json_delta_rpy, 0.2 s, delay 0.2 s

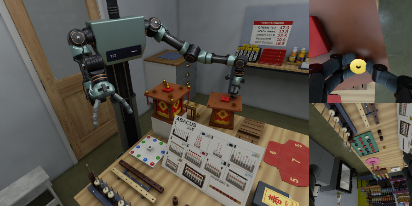R 541 -238 398, 56 0 -83, 0 100 0, 126, tips 0 -75 146, 12 74 147, -12 74 147. L 506 604 192, 0 0 -100, -29 96 0, 12, tips 0 14 144, 12 -15 145, -12 -14 145. Base. Camera 1142 -350 795, -76 39 -52, 50 86 -8

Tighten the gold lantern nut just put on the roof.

{"left": {"position": {"x": 0.3, "y": 0.2, "z": -0.2}, "rotation": {"roll": -0.3, "pitch": 0.0, "yaw": -1.3}, "grip": 0.00}}
